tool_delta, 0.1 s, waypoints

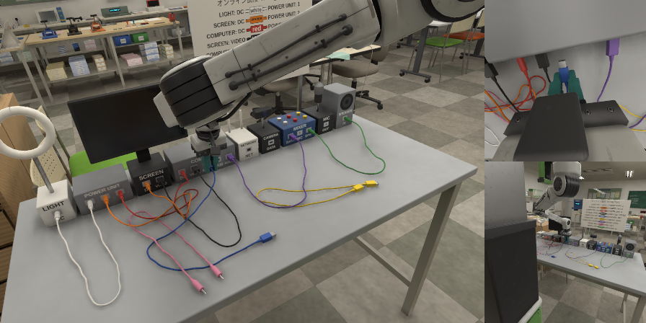R -135 512 802, -9 98 16, 88 0 47, 16. Base. Camera 1371, -4 53 85, 100 7 0

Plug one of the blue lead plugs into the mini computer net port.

R505500511500500500484 B500499500
